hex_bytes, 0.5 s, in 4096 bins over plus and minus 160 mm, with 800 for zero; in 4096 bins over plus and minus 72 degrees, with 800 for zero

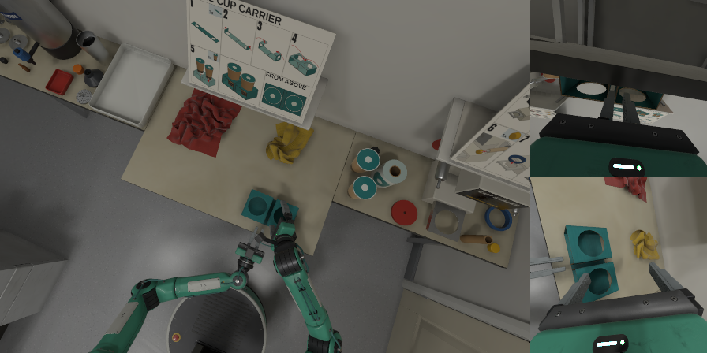R 51 1009 45, -11 71 69, 31 -63 71, 110. L -19 1161 -8, 38 1 92, -92 -1 38, 15. Base. Camera 1973, 0 98 19, 100 0 0

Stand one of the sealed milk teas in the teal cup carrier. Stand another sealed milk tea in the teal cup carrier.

88F92877083D832CE100A54BB7875177788F43D7C8800800800
